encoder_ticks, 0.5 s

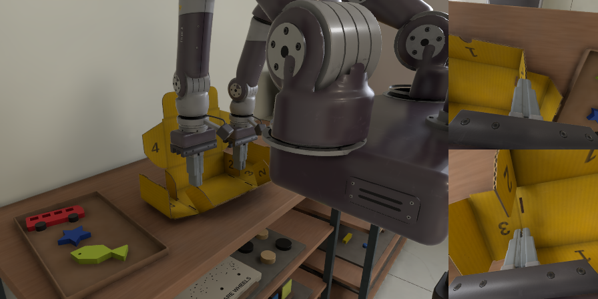R joints -11 53 18 88 0 18 10, 473 -106 49, 3 1 -100, -1 100 1, 2. L joints -12 42 15 111 1 12 10, 400 116 96, -1 0 -100, 1 100 0, 0. Torso joints 780. Base. Camera -163 557 428, 68 -65 -34, -69 -73 0
1920,2656,2255,3053,2051,2255,2165,2,1912,2529,2220,3307,2061,2189,2165,0,780,0,0,2048

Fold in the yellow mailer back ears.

1923,2674,2253,3040,2067,2272,2146,0,1924,2584,2194,3222,2057,2246,2158,0,779,0,0,2048
